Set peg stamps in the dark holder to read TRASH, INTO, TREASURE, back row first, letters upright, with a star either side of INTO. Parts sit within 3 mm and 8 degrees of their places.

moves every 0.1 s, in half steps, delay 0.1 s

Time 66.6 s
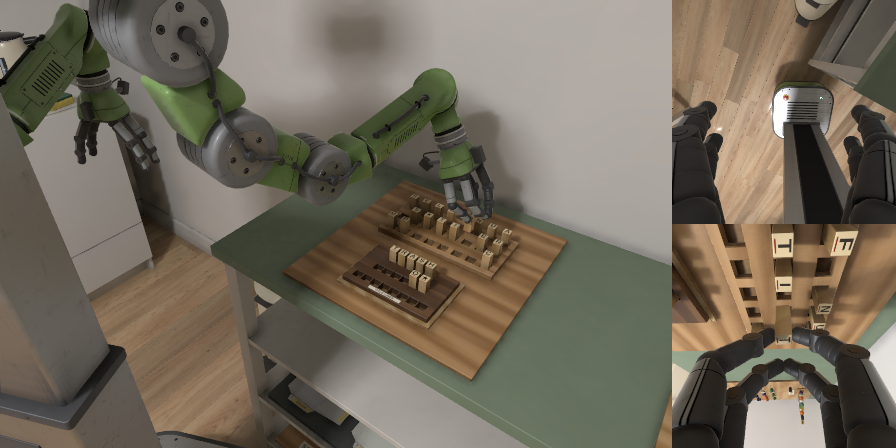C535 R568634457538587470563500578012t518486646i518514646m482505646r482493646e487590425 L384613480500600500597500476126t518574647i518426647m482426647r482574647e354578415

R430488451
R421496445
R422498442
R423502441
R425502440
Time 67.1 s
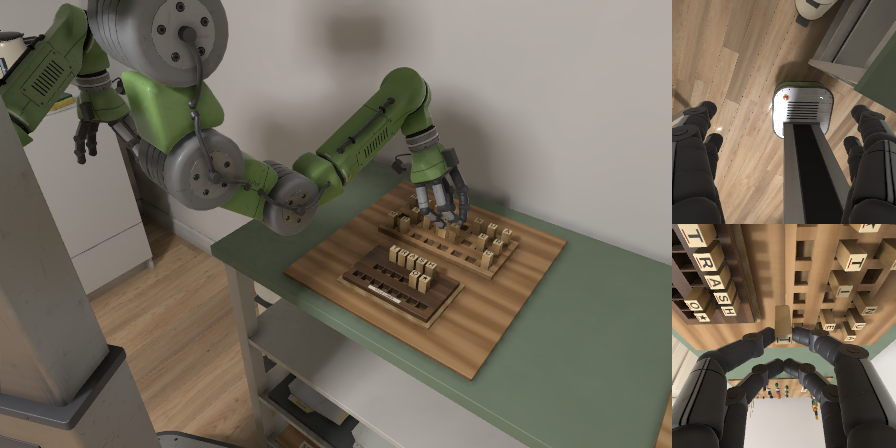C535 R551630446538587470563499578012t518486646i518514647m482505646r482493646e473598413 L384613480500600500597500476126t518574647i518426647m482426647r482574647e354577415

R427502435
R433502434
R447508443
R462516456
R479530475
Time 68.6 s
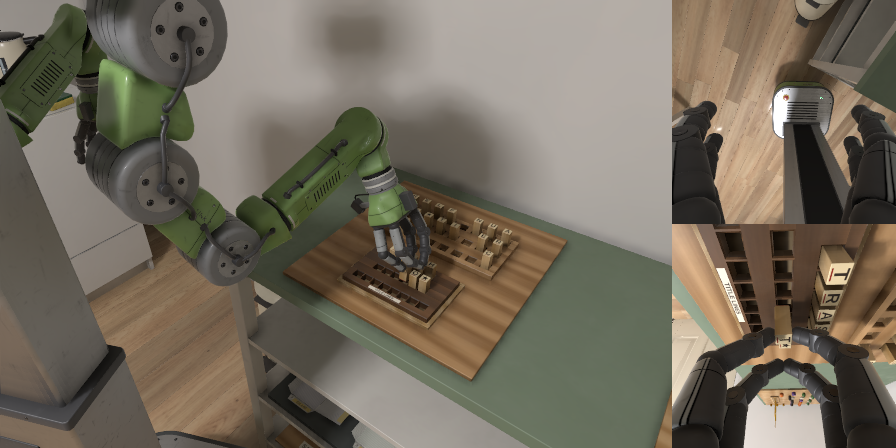C535 R532641427538587470563499578012t518486646i518514647m482505646r482493646e454605395 L383613480500600500597500476126t518574647i518426647m482426647r482574647e354578415

R497514499
R496518497505500496500
R496518495508500494500
R496512495508500494500
hold
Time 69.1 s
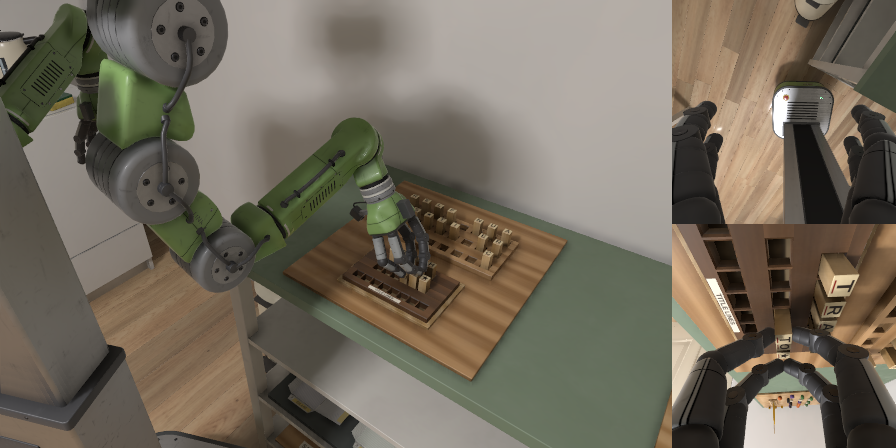C535 R532645428542587474562494578012t518486646i518514647m482505646r482493646e451606392 L384613480500600500597500476126t518574647i518426647m482426647r482574647e354578415

hold
hold
hold
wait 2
R500500500
hold
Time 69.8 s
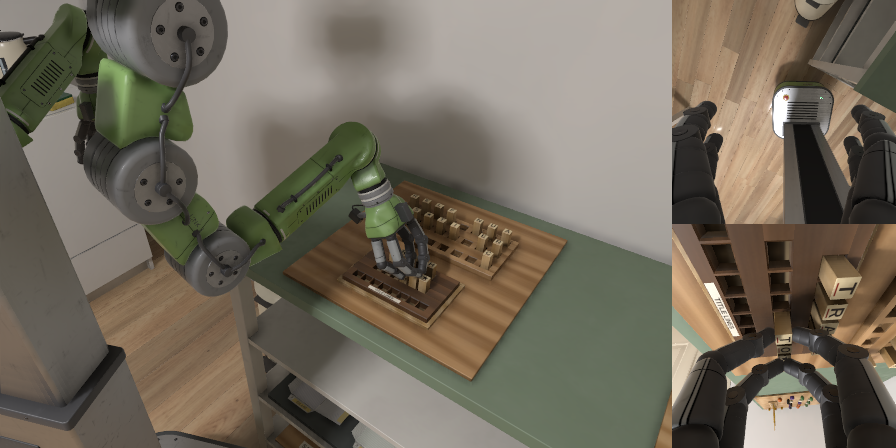C535 R532645428542587475562492578012t518486646i518514647m482505646r482493646e451606392 L384613480500600500597500476126t518574647i518426647m482426647r482574647e354578415

hold
hold
R499498498t500502499i500496498m500495498r500505498
R498498496t501500500i500499500m500499500r500501500
Rt500499500i500501500m500501500r500499500
Rt500499500i500502500m500502500r500498500
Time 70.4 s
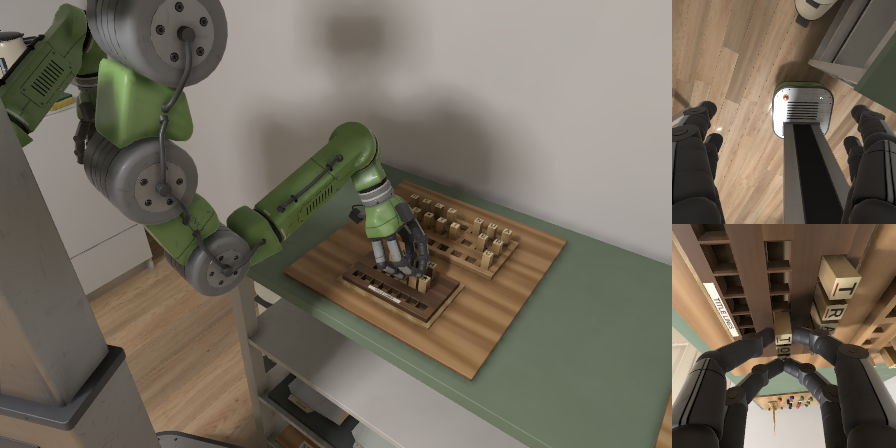C535 R532645428542587475562493578013t519485646i518514647m482506647r482493646e451606392 L384613480500600500597500476126t518574647i518426647m482426647r482574647e354578415

Rt500498500i500502500m500502500r500498500
R499496498t500497500i500503500m500503500r500497500
R500480500t500496500i500503500m500505500r500494500
R504464503t500498500i500501500m500510500r500492500
R515462513498500501500t500501500
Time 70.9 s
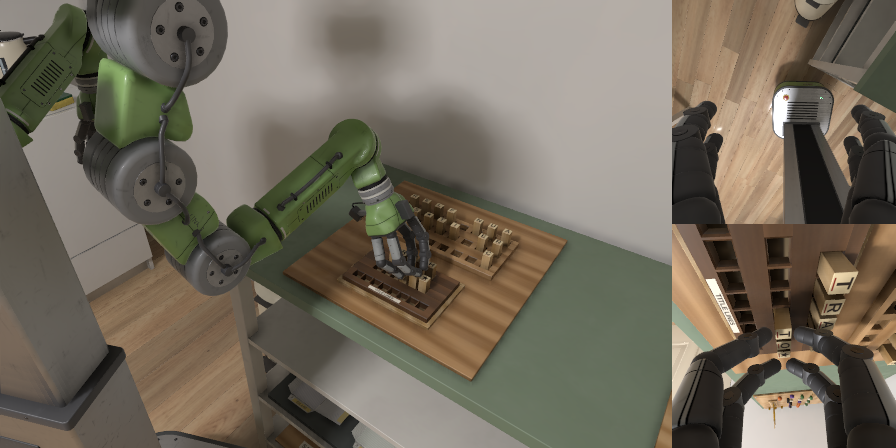C535 R532643428543587475562492578021t519481646i518518647m482510647r482488647e451606392 L384613480500600500597500476126t518574647i518426647m482426647r482574647e354578415

R530472526497500504500
R547484544t500501500r500498500
R562490557496502502500
R569496562
R572496563499500503500
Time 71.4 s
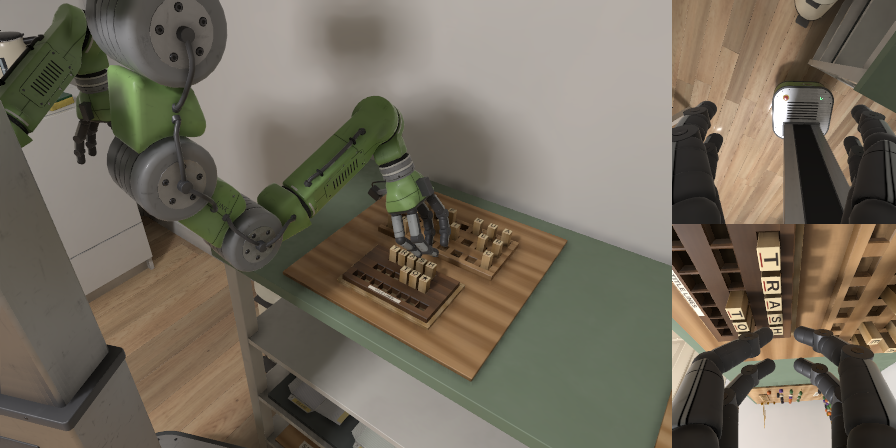C535 R543638437540587472563496578019t519482646i518518647m482518647r482482647e462604402 L383613480500600500597500476126t518574647i518426647m482426647r482574647e354578415

R569498562499498503500
R569496562
R569498560498500501500
R569498560
R569498562499500503500
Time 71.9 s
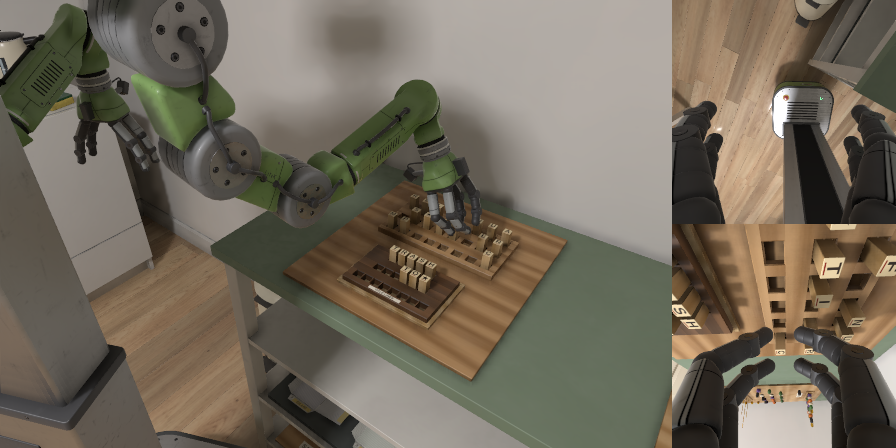C535 R562638454538587470563499577019t519482646i518518647m482518647r482482647e480597419 L384613480500600500597500476126t518574647i518426647m482426647r482574647e354578415

R567500561
R555506551
R539516535
R519522517
R504524505
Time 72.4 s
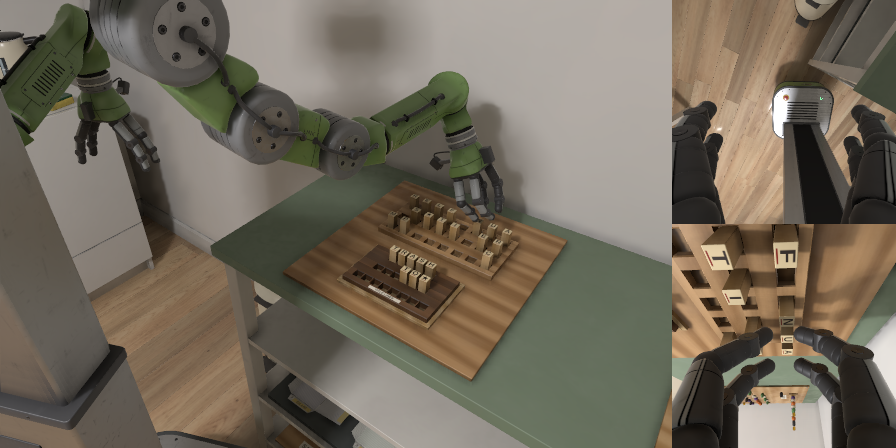C535 R576641467537588469564501577019t519482646i518518647m482518647r482482647e496582434 L384613481500600500597500476126t518574647i518426647m482426647r482574647e354578414

R496524497
R497520499
R497512499
hold
hold
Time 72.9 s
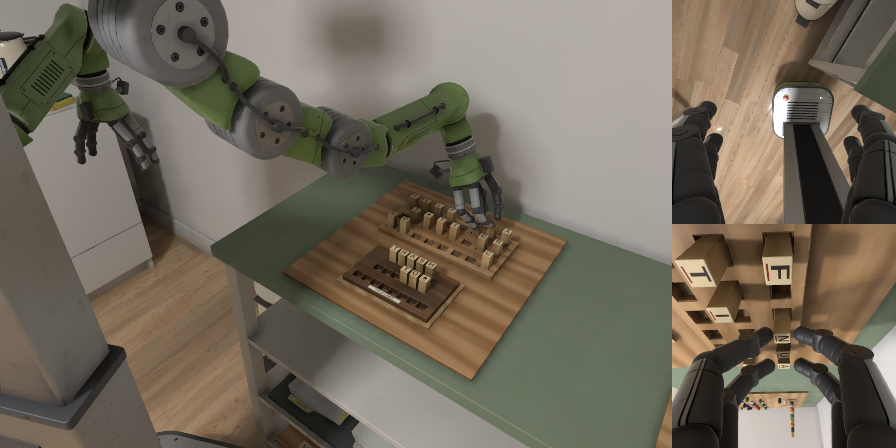C535 R576645467537588470563500577019t519482646i518518647m482518647r482482647e496583434 L384613480500600500597500476126t518574647i518426647m482426647r482574647e354578415

hold
hold
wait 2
R496496497
hold
hold
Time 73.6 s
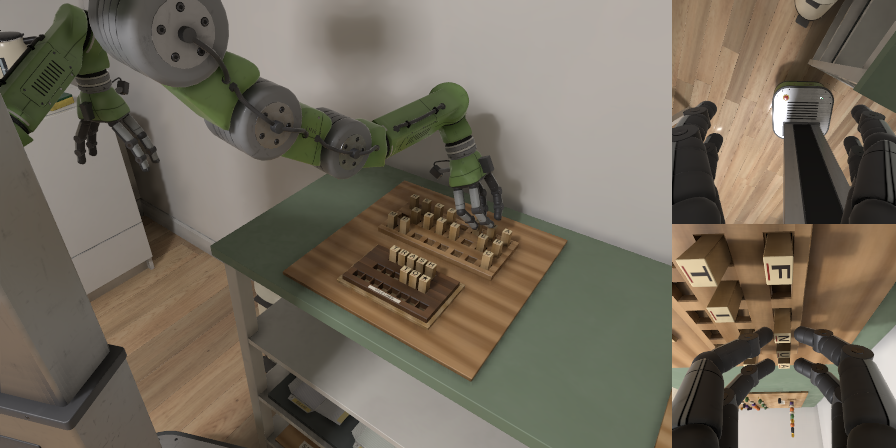C535 R576645467537588470563500578019t519482646i518518647m482518647r482482647e496583434 L384613480500600500597500476126t518574647i518426647m482426647r482574647e354578414

hold
R498500496t500505500i500494500m500495500r500505500
R498502496
Ri500494500m500495500r500505500
Rt500499500i500499499m500494500r500505500
Rm500495500r500505500
Rm500494500r500505500
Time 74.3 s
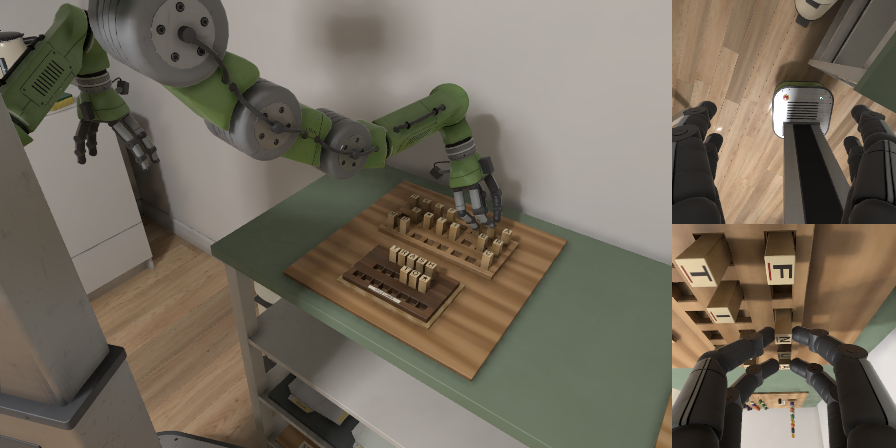C535 R576646467537588470563500577014t519484647i518515647m482511647r482488647e496583433 L384613480500600500597500476126t518574647i518426647m482426647r482574647e354578415

Rm500494500r500505500
Rt500501500m500497500
Rt500505498i500494498m500495497r500505497
Rt500507498i500491497m500493496r500507496
Rm500493496r500507496
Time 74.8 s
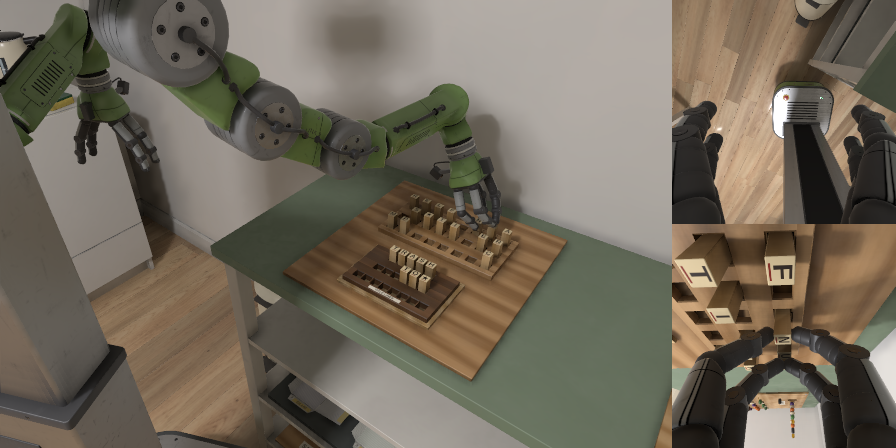C535 R576646466537588470563500577013t519485646i518514646m482506646r482493646e496583433 L384613480500600500597500476126t518574647i518426647m482426647r482574647e354578415

Ri500491497m500493497r500507497
hold
R497496499
R497484499
R497470499
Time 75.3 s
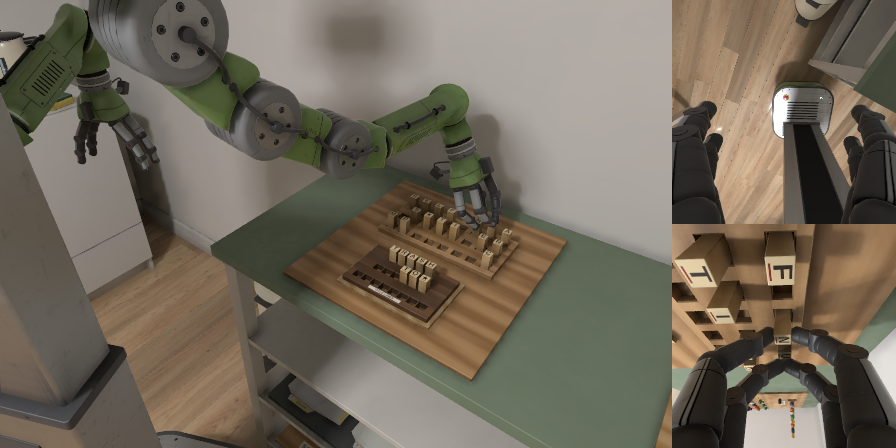C535 R576646467537588470563500577012t519485647i518513646m482506646r482494646e496583433 L384613480500600500597500476126t518574647i518426647m482426647r482574647e354578414

R499448498
R494434496
R479440488
R461458479
R439478465
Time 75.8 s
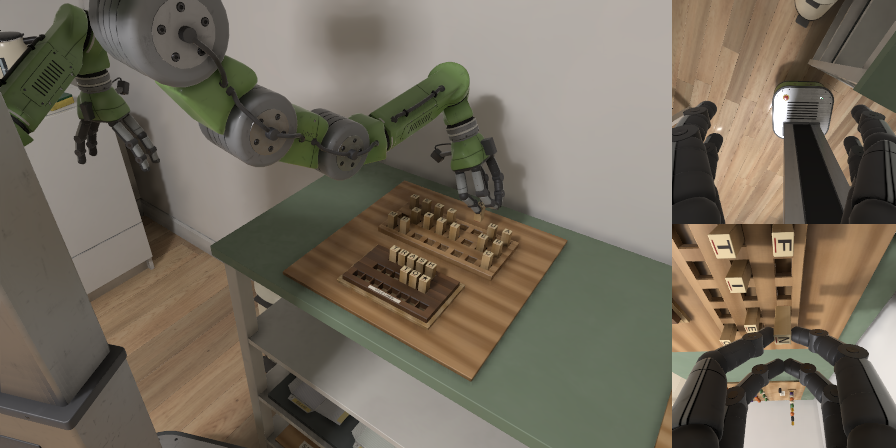C535 R575634466538588470563499578012t519485647i518513646m482506646r482494646e494584432 L384613480500600500597500476126t518574647i518426647m482426647r482574647e354578414

R421488455
R414496450
R413498448
R413500444
R415502443
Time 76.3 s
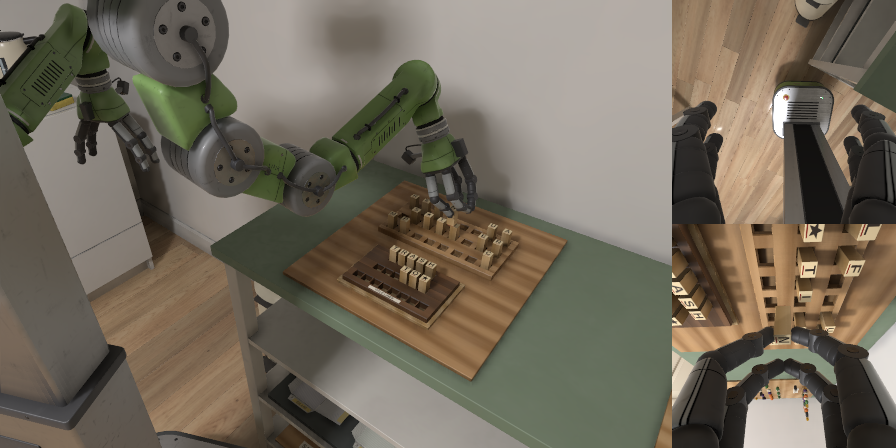C535 R557631455538588471563499578012t519485647i518513646m482506646r482494646e480594421 L384613480500600500597500476126t518574647i518426647m482426647r482574647e354577415

R418502439
R422502438
R424500432
R428502432
R441508442
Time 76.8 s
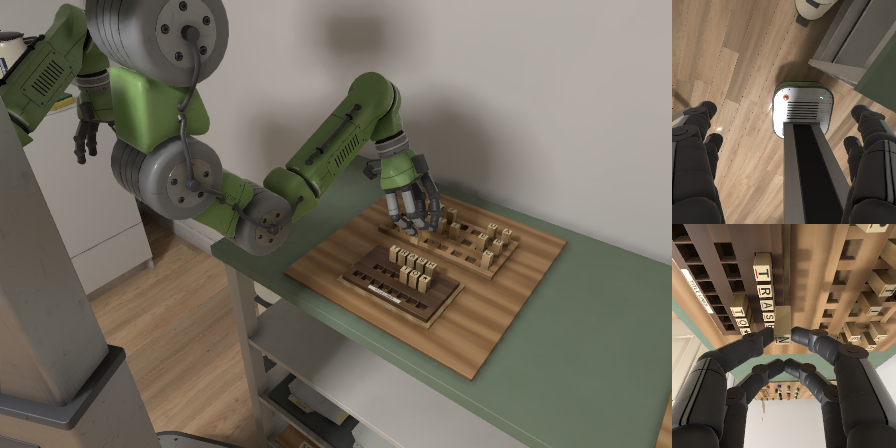C535 R535631439538588471563499578012t519485647i518513646m482506646r482494646e460602402 L384613480500600500597500476126t518574647i518426647m482426647r482574647e354577415

R459516455e459498455 Le500502500
R479530475
R494540487
R502540495
R503532496
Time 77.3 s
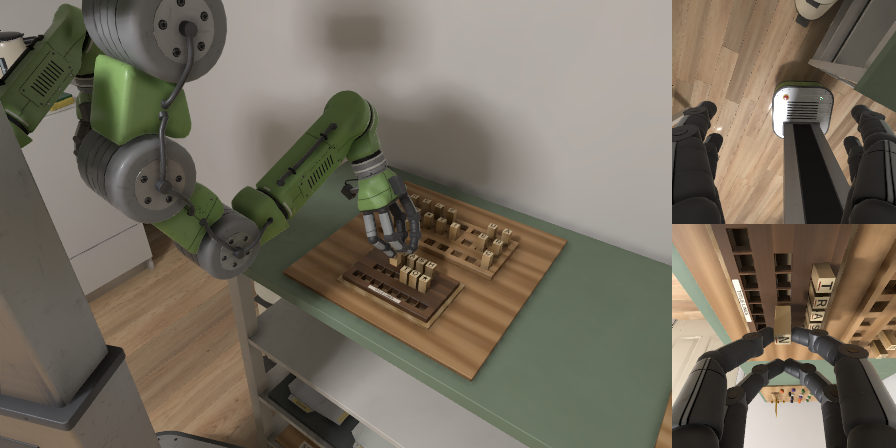C535 R528636431538588470563500578012t519485647i518513646m482506646r482494646e454602396 L383613480500600500597500476126t518574647i518426647m482426647r482574647e354578415

R501518497
hold
hold
hold
hold
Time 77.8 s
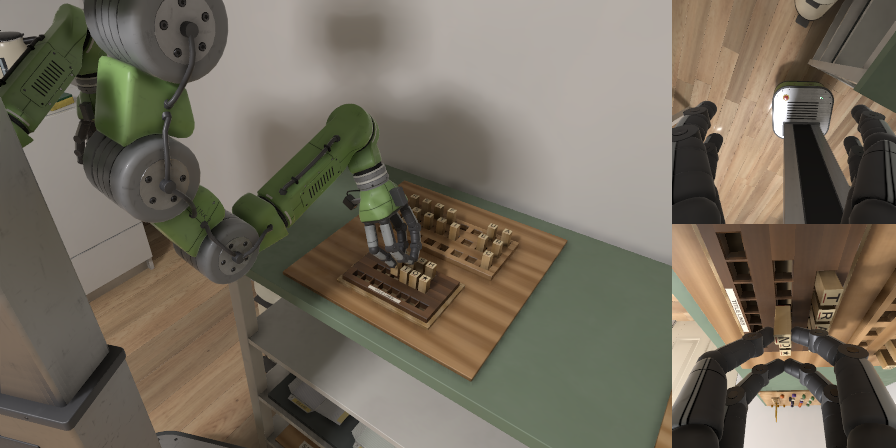C535 R528640431537588470563500577012t519485647i518513646m482506646r482494646e454604395 L383613480500600500597500476126t518574647i518426647m482426647r482574647e354578415

hold
R500500500
R502500499
hold
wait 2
R497504499
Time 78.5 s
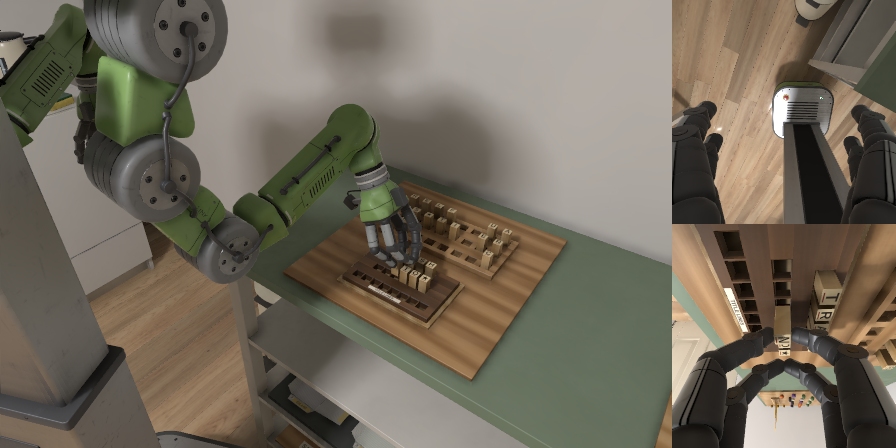C535 R529641431537588470563500577012t519485647i518513646m482506646r482494646e454604395 L384613480500600500597500476126t518574647i518426647m482426647r482574647e354578415

R497508499
R500512500
R500514500
R498518496503500496500
R498518496507500492500
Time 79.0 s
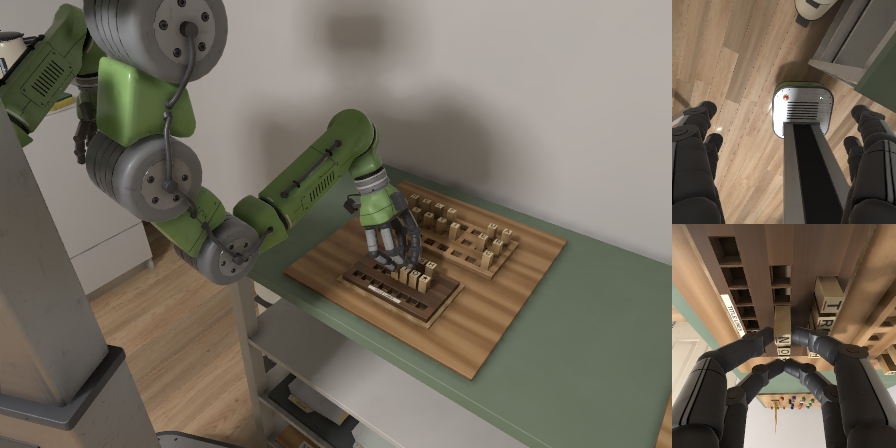C535 R529644431537588470563500577012t519485647i518513646m482506646r482494646e454604395 L384613480500600500597500476126t518574647i518426647m482426647r482574647e354578415

hold
R499504498
hold
hold
Rt500505498i500494498m500495498r500505498
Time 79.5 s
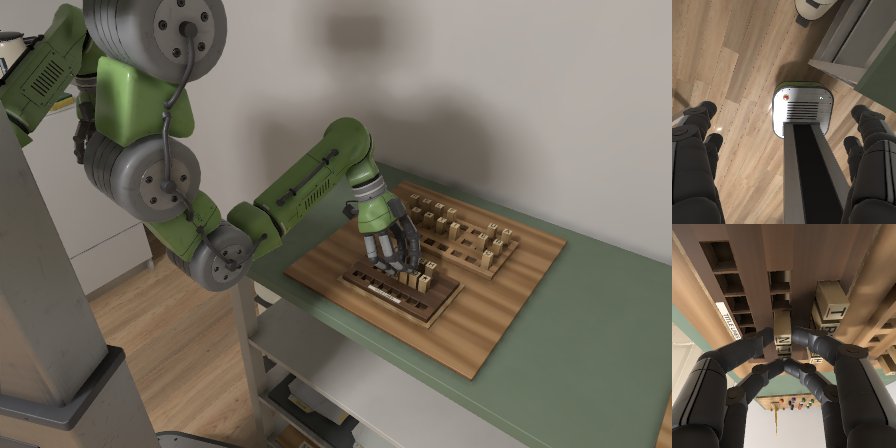C535 R529646431540587472563495577012t519485647i518513646m482506646r482494646e452605393 L383613480500600500597500476126t518574647i518426647m482426647r482574647e354578415

R497500499t500502499i500498499m500498499r500502499
R496500497t500499500i500501500m500501500r500499500
Rt500498500i500501500m500501500r500499500
Rt500498500i500502500m500502500r500498500
R500496500t500497500i500502500m500502500r500498500
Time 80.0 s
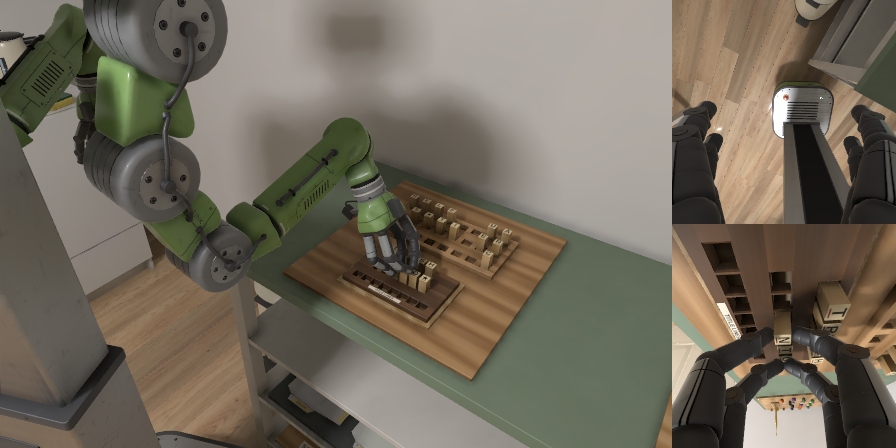C535 R528646431540587472563495577015t519483647i518515647m482507646r482492646e451605393 L383613480500600500597500476126t518574647i518426647m482426647r482574647e354578415

R500480500t500496500i500505500m500504500r500496500
R504462503t500498500i500504500m500505500r500494500
R514460511t500501500i500501500m500508500r500492500
R527470525499500503500m500507500
R545482543
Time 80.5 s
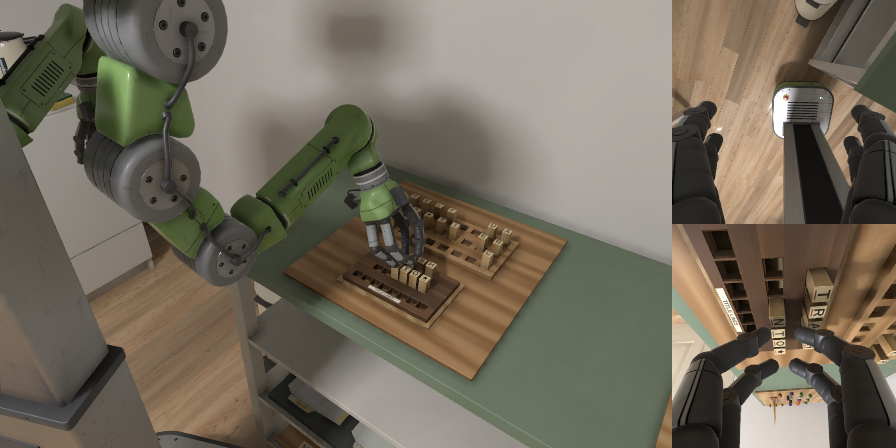C535 R530639432540587472563495577021t519481647i518519647m482514646r482485646e453604395 L383613480500600500597500476126t518574647i518426647m482426647r482574647e354578415

R560490556498500501500
R567496561498500501500
R567498561
R564498560498498501500
R564498560498498501500
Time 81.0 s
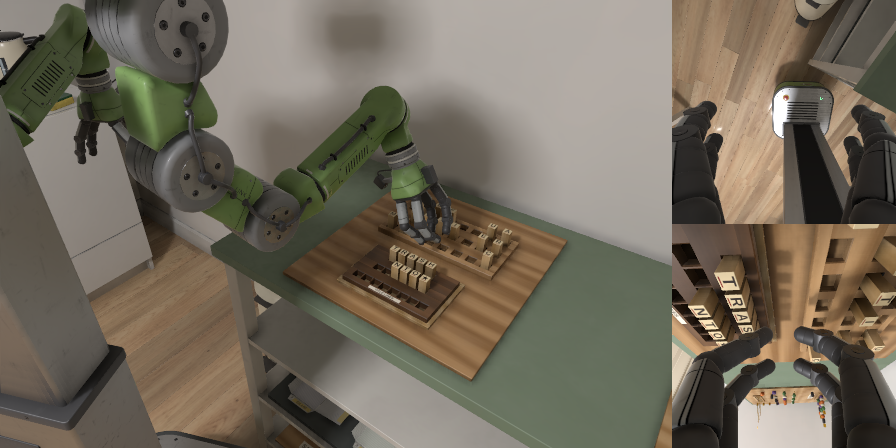C535 R548638448538587470563499577020t519482647i518518647m482517646r482483646e471600413 L384613481500600500597500476126t518574647i518426647m482426647r482574647e354578415

R564496560
R563498559500500500500
R552506548
R537516536
R518524518
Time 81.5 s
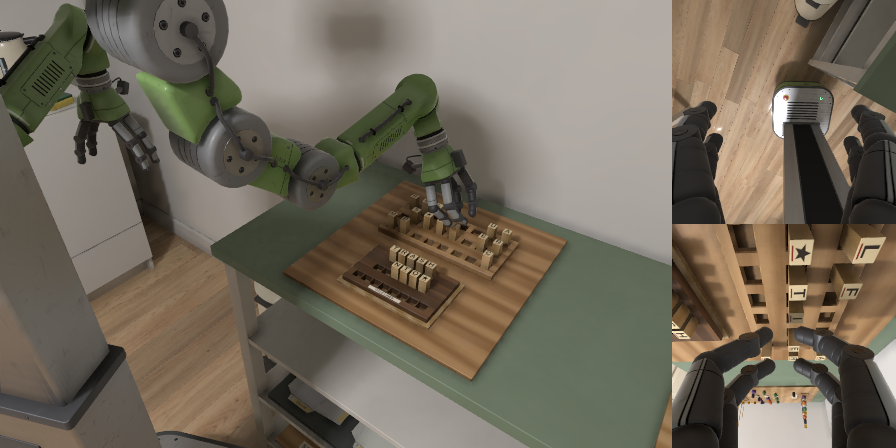C535 R562640462537587469563501577020t519482647i518518647m482517646r482483646e485592427 L384613481500600500597500476126t518574647i518426647m482426647r482574647e354578415

R503526505
R496524497
R496518497
R497510499
hold
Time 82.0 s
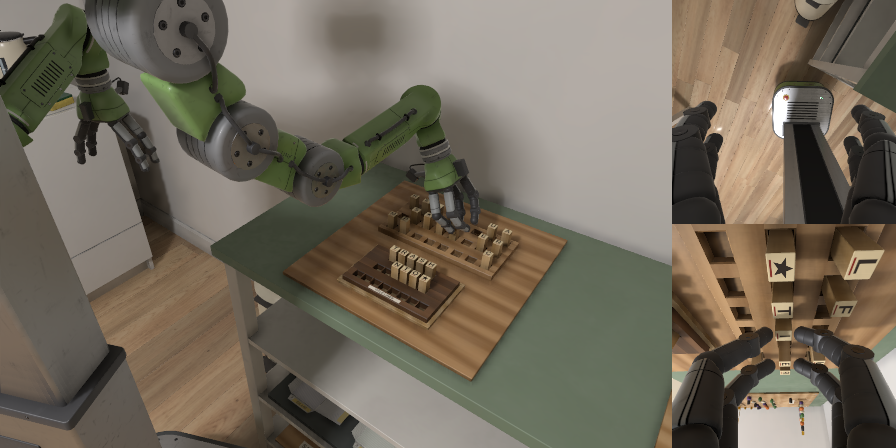C535 R563645463538587469563500578020t519482647i518518647m482517646r482483646e485592427 L384613480500600500597500476126t518574647i518426647m482426647r482574647e354578415

hold
R499498498
Rt500503500i500497500m500498500r500502500
Rt500505500i500495500m500496500r500504500
R496500497t500505500i500495500
Rt500505500i500495500m500496501r500504501
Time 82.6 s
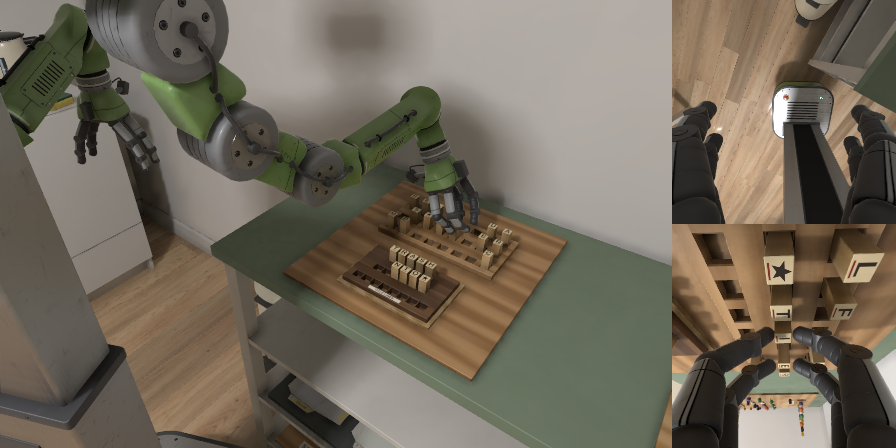C535 R563645463538587470563500578014t519485647i518515647m482515646r482485646e485592427 L384613480500600500597500476126t518574647i518426647m482426647r482574647e354578415

R497500499t500500499i500500499m500496501r500504501
Rt500499499i500500499m500495500r500504500
Rm500494499r500506499
Rm500494500r500506500
Rm500495500
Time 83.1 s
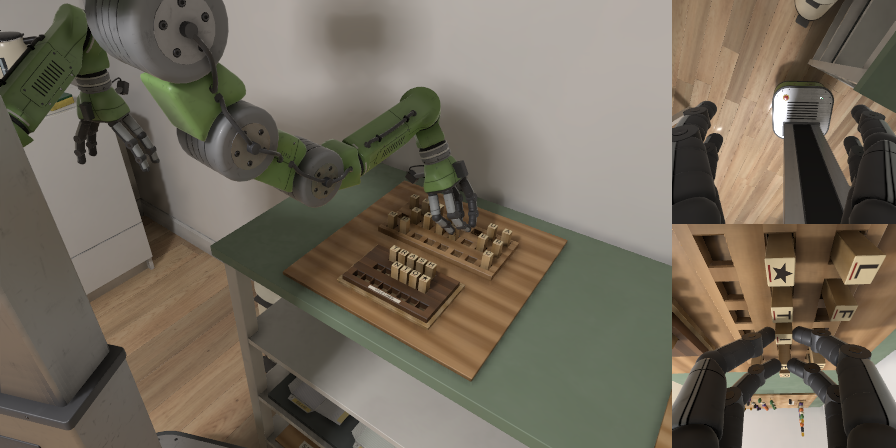C535 R563646463538587470563500578015t519485646i518516647m482510647r482490647e485592427 L384613480500600500597500476126t518574647i518426647m482426647r482574647e354578415

Ri500499500m500499500r500501500
Rt500504499i500494498m500495497r500505497
Rt500506498i500491497m500492496r500507496
hold
Rr500507496
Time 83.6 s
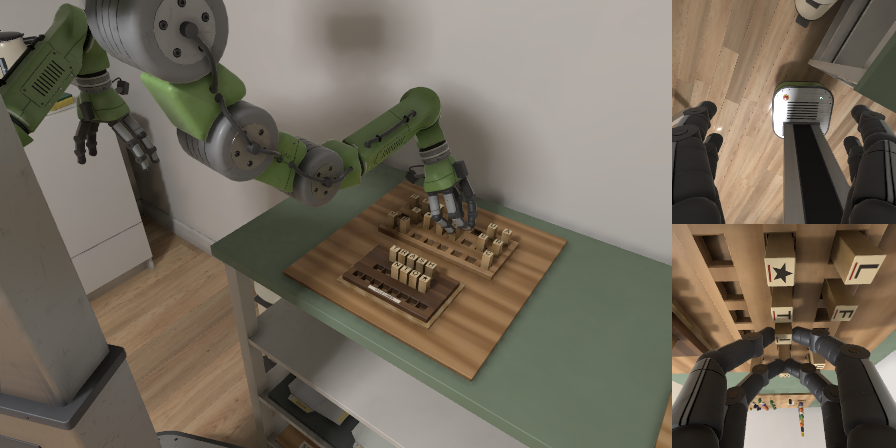C535 R563646463538587469563500578012t519486646i518514646m482506646r482494646e485592427 L384613480500600500597500476126t518574647i518426647m482426647r482574647e354578415

R499494498t500506498r500507497
R499484498
R497470499
R497450499
R494436496
R481442489
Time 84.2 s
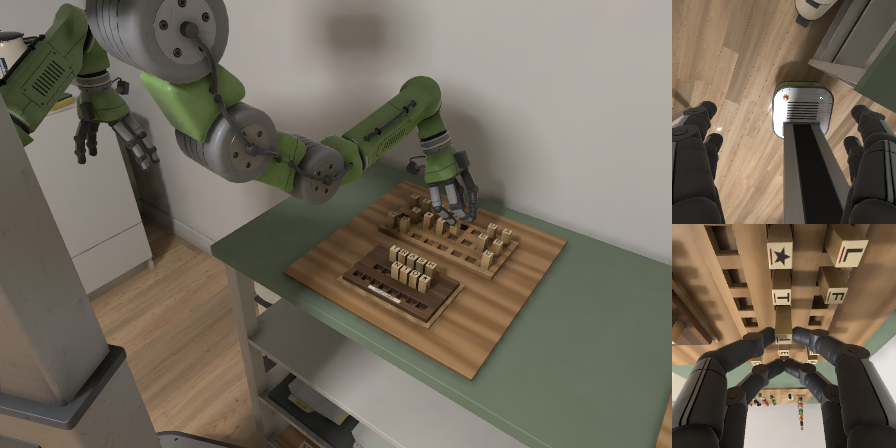C535 R563637463538587470563499578012t519486646i518514646m482506646r482494646e485591427 L384613480500600500597500476126t518574647i518426647m482426647r482574647e354578415

R464460480
R442478468
R425488458
R417496451
R417498446
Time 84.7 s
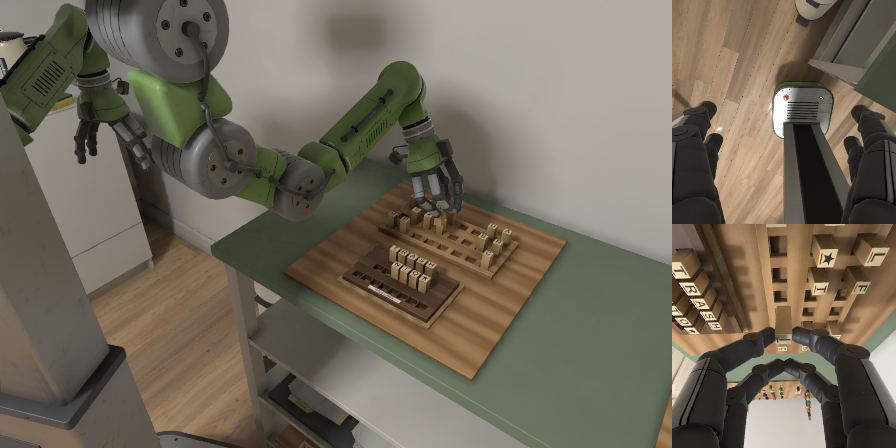C535 R548631455538587470563499578012t519486646i518514646m482506646r482494646e474596418 L384613480500600500597500476126t518574647i518426647m482426647r482574647e354578415

R420500443
R422502442
R424502439
R430502436
R445508444
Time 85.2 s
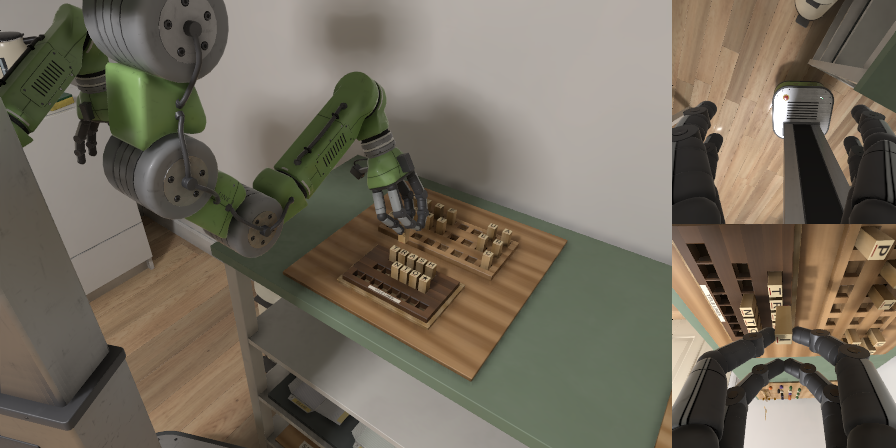C535 R531631442538587470563499578012t519486646i518514646m482506646r482494646e462600405 L384613480500600500597500476126t518574647i518426647m482426647r482574647e354578415

R460516457
R479530475
R494540487
R502540495
R504532498
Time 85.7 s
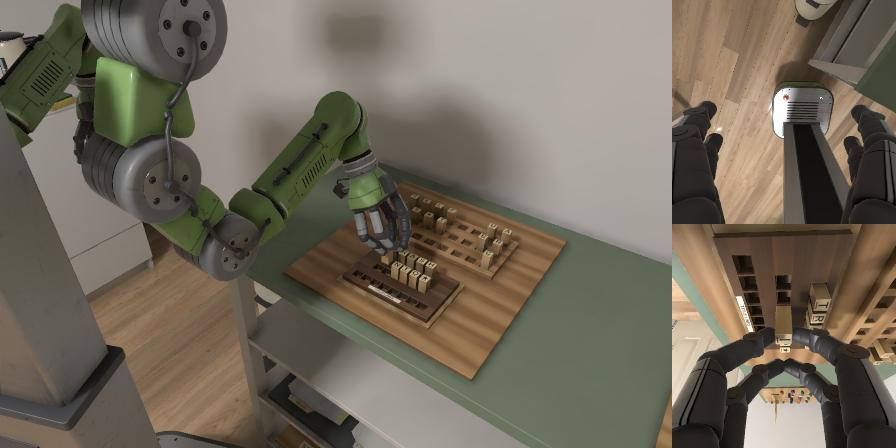C535 R524637434538587470563500578012t519486646i518514646m482506646r482494646e454603396 L383613480500600500597500476126t518574647i518426647m482426647r482574647e354578415

R502518499
hold
hold
hold
R498502496
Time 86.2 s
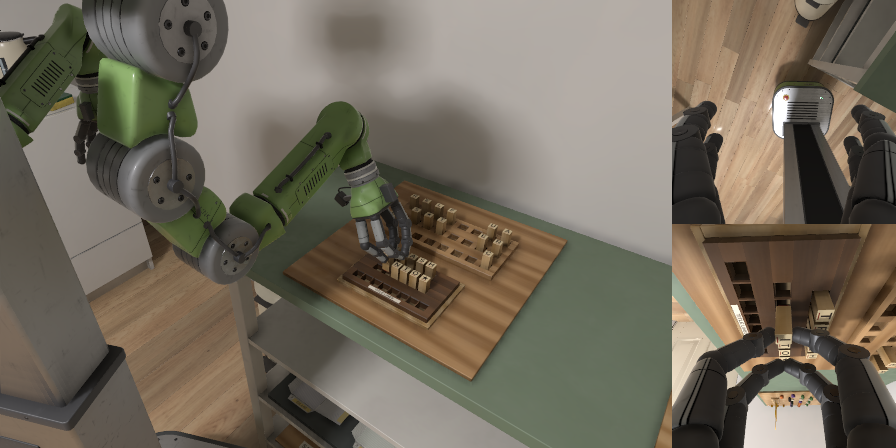C535 R524641434538587469563500578012t519486646i518514646m482506646r482494646e453604395 L383613480500600500597500476126t518574647i518426647m482426647r482574647e354578415

R498506496
R499510498
R499514498
R498518496505500497500
R498518496508500494500
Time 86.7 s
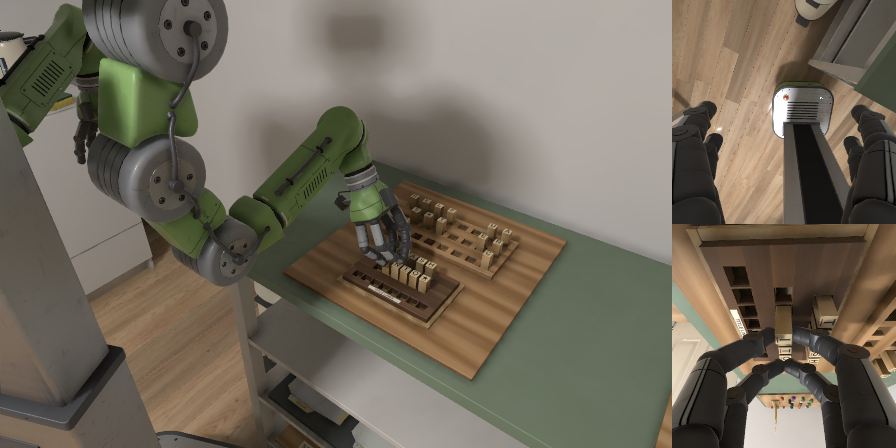C535 R524643434538587470563500578012t519486646i518514646m482506646r482494646e453605395 L384613480500600500597500476126t518574647i518426647m482426647r482574647e354578415

R496512497506500495500
hold
R499498498
hold
Rt500504499i500494499m500495498r500505498
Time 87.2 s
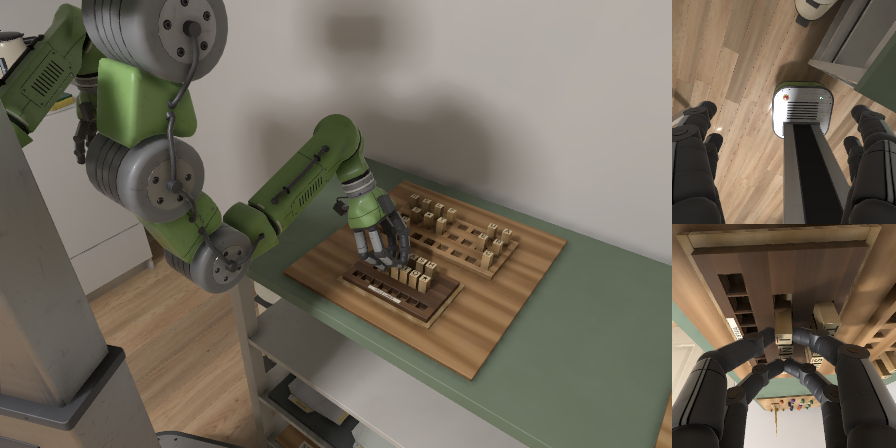C535 R524645434540587473563495578012t519486646i518514646m482506646r482494646e451606392 L383613480500600500597500476126t518574647i518426647m482426647r482574647e354578415

Rt500501499i500498499m500498499r500502499
R498500496t500499500i500501500m500501500r500499500
Rt500499500m500501500r500499500
Rt500498500i500502500m500502500r500498500
R497498499t500497500i500502500m500503500r500498500
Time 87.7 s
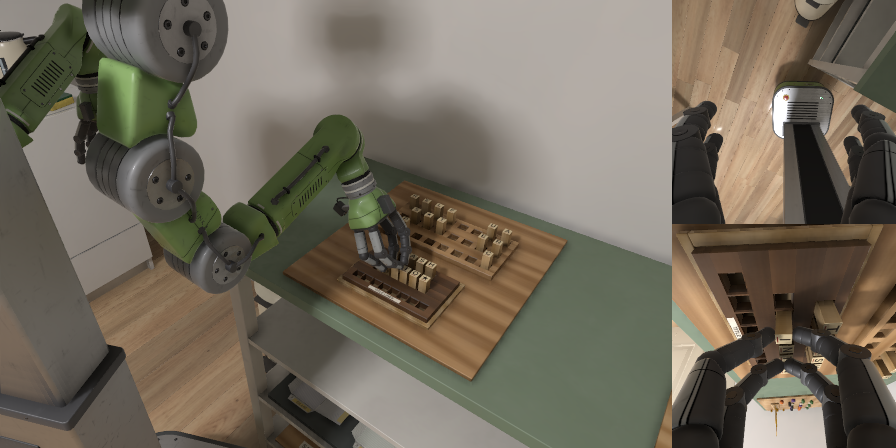C535 R524645433540587473563495578015t519485646i518516647m482507646r482492646e451606392 L384613480500600500597500476126t518574647i518426647m482426647r482574647e354578415

R497494499t500496500i500504500m500504500r500496500
R500480500t500498500i500503500m500508500r500492500
R504464503t500501500i500501500m500508500r500492500
R510462515t500501500i500499500
R519472531m500504500
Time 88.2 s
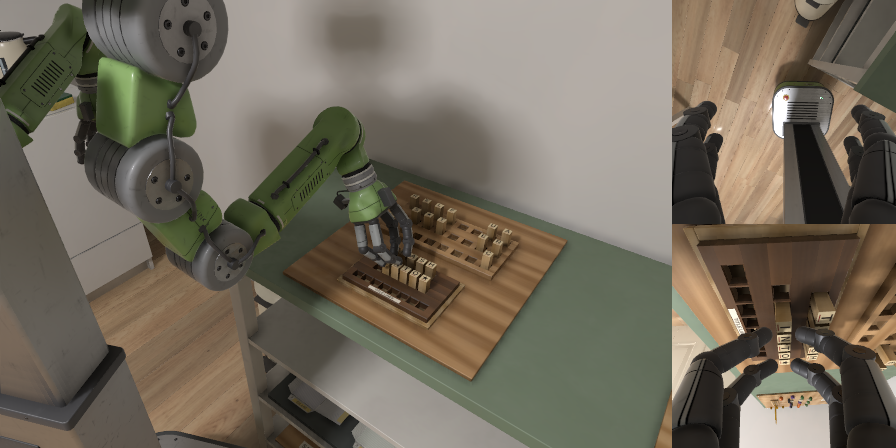C535 R525641434540587473563495578021t519482646i518519647m482515646r482484646e451605393 L384613480500600500597500476126t518574647i518426647m482426647r482574647e354578415

R533484551498500501500
R545490567497500504500
R551494575
R551498575498500501500
R549498576498500501500
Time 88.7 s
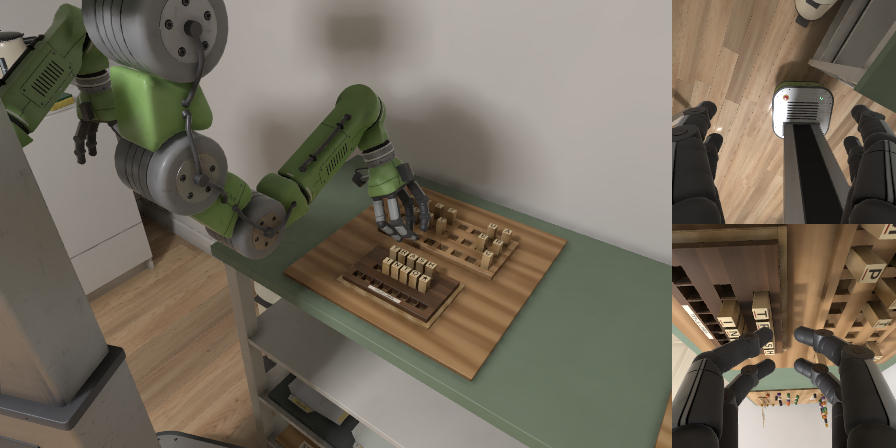C535 R535638449539588471563498577020t519482646i518518647m482518646r482482646e463602407 L384613481500600500597500476126t518574647i518426647m482426647r482574647e354578415

R549496574
R549496574501498502500
R548500573501498502500
R538506562
R527516543
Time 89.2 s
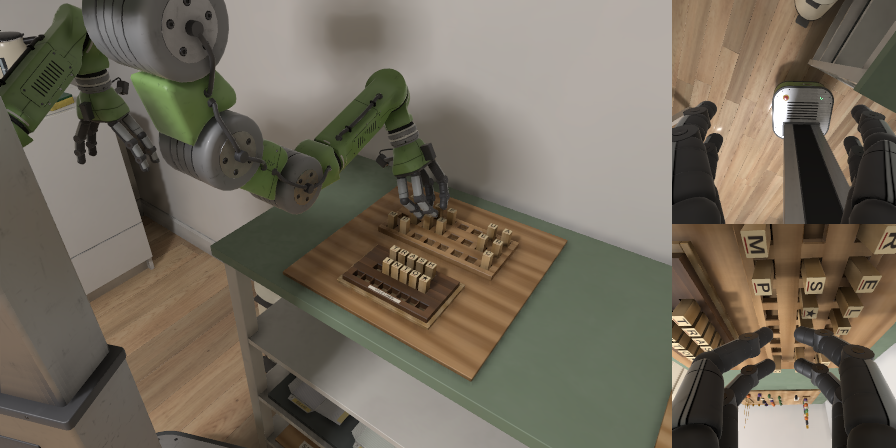C535 R548638468537588469563501577020t519482646i518518647m482518646r482482646e477595426 L384613480500600500597500476126t518574647i518426647m482426647r482574647e354578415

R513524523
R503526505
R497524499
R496518497
R497510499
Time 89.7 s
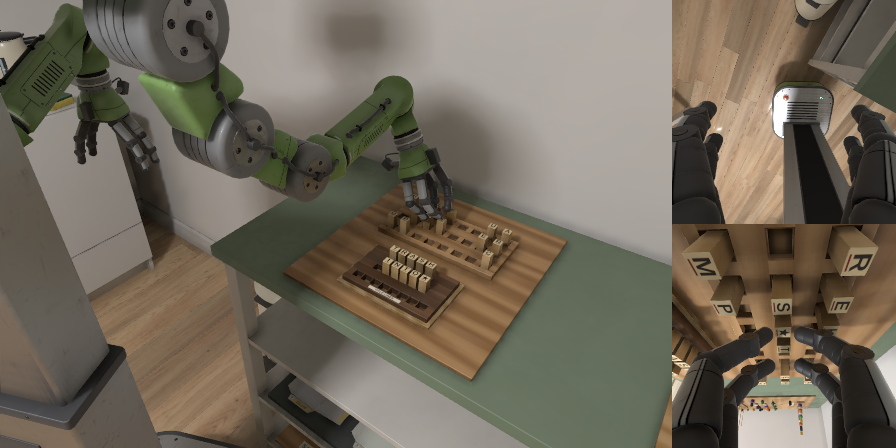C535 R550644473537588470563500578020t519482646i518518647m482518646r482482646e480593430 L384613480500600500597500476126t518574647i518426647m482426647r482574647e354578415

hold
hold
hold
R498498496
hold
Rt500505500i500495500m500496500r500504500
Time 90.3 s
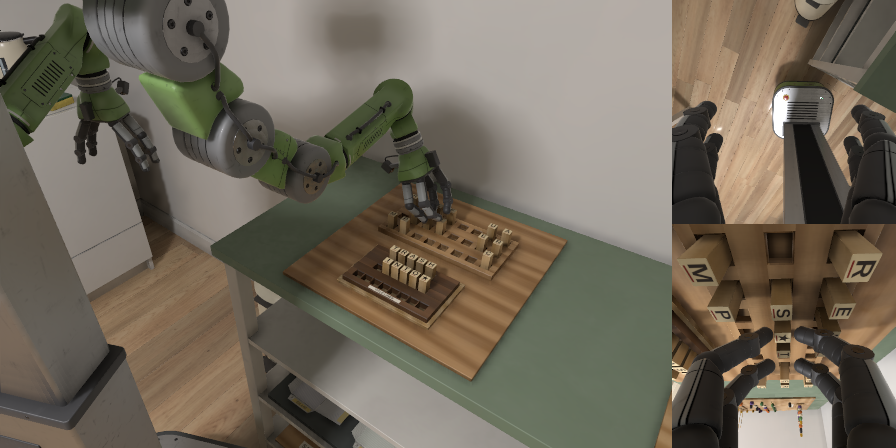C535 R550645473537588470563500578020t519482646i518518647m482518646r482482646e480593430 L384613480500600500597500476126t518574647i518426647m482426647r482574647e354578415

R497500499
R497502499t500505500i500495500m500496500r500504500
Rt500499500i500500499m500495500r500504500
Ri500500499r500504500
Rm500495500r500504500
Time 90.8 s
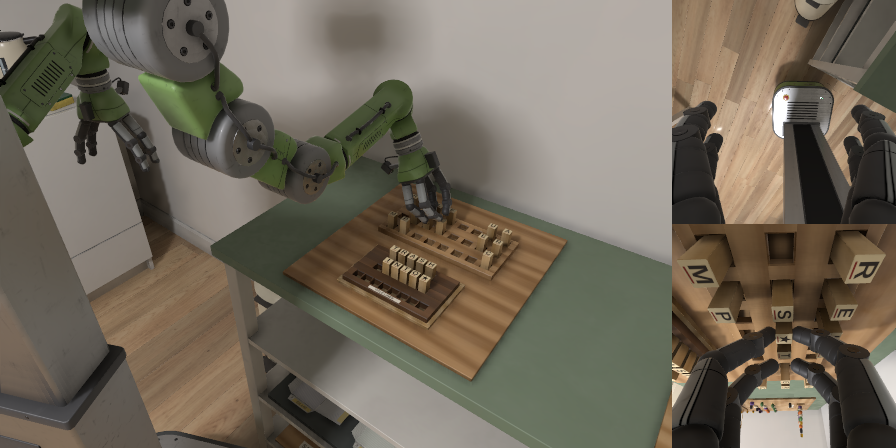C535 R550645473537588470563500578014t519485647i518515647m482513646r482487646e480593430 L384613480500600500597500476126t518574647i518426647m482426647r482574647e354578415

Rm500495500r500504500
Rm500495500r500504500
Ri500501500m500495500r500504500
Rm500496500r500504500
Rt500504499i500496499m500496498r500504498
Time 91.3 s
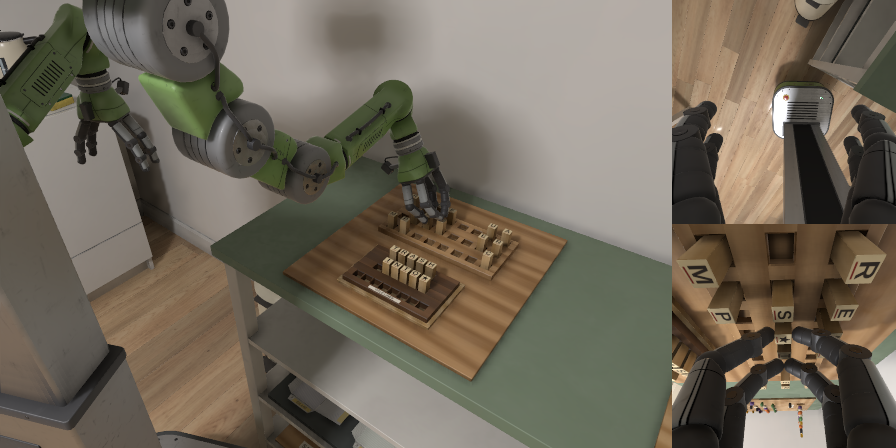C535 R550646473537588470563500578016t519484647i518516646m482507647r482492647e480593430 L384613480500600500597500476126t518574647i518426647m482426647r482574647e354578415

Rt500507498i500491497m500492496r500508496
Rt500502500i500499501m500498500r500503500
Rt500502499i500498499m500496498r500504498
R499490498t500505498i500492497m500491496r500509496
R499480498
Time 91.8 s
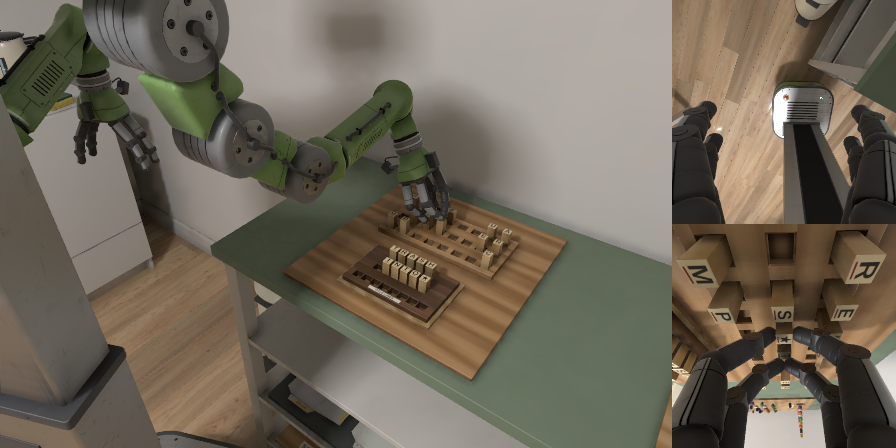C535 R550645473537588470563500578013t519486646i518515646m482506647r482493647e480593430 L384613480500600500597500476126t518574647i518426647m482426647r482574647e354578415

R499460498m500490496
R496440497
R491436491
R481450478m500491496
R466470461
